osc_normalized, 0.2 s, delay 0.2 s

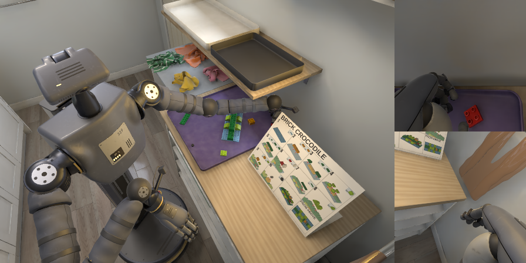R 419 -75 173, 0 0 -100, 99 15 0, 96, tips 15 -12 123, 21 106 124, 4 106 125, -13 107 122, -28 104 102. L 511 701 49, 0 -1 -100, 7 -100 1, 25, tips 16 -19 106, 16 -75 108, 6 -44 74, -10 -40 66, -22 -39 59. Base. Camera 676 -266 976, -40 54 -74, 85 53 -7

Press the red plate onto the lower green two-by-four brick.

[0.000, 0.000, 0.000, 0.000, 0.000, 0.000, -1.00, 0.000, 0.000, 0.000, 0.000, 0.000, 0.000, 0.000, 0.000, 0.000, 0.000, 0.000, 0.000, 0.000, 0.000, 0.000, -0.003, 0.002, -0.127, 0.000, 0.000, 0.000, 0.59, 0.003, -0.013, 0.000, 0.003, 0.016, -0.003, 0.006, 0.000, -0.004, 0.002, 0.000, -0.008, 0.000, 0.000, 0.000, 0.000, 0.000, 0.000]
